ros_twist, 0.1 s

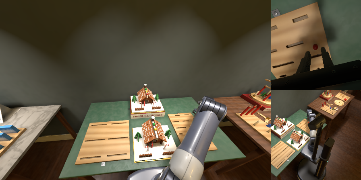R 484 -473 74, 0 0 -100, -2 -100 0, 30. Base. Camera 28 142 782, 81 -9 -59, -11 -99 0

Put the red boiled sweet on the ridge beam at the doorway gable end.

twist: {linear: {x: -0.001, y: 0.002, z: -0.104}, angular: {x: 0.00, y: 0.00, z: 0.00}}
gripper: {position: 0.030}
cmd_vel: {linear: {x: 0.000, y: 0.000}, angular: {z: 0.00}}
